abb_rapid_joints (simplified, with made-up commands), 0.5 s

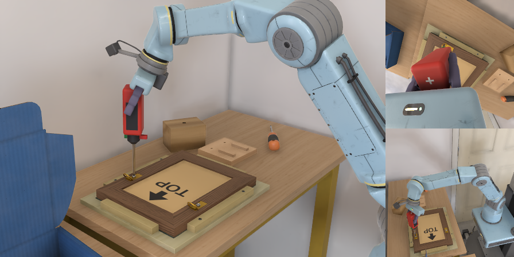R joints -31 30 -38 79 19 71 108, 659 118 198, 35 26 -90, 61 -79 1, 41. Torso joints 420. Camera -101 826 543, 59 -72 -37, -77 -64 2
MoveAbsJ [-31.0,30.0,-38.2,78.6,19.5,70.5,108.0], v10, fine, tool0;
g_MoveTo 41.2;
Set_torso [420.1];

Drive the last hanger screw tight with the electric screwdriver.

MoveAbsJ [-31.0,30.6,-38.2,78.6,19.2,70.7,108.1], v10, fine, tool0;
g_MoveTo 31.7;
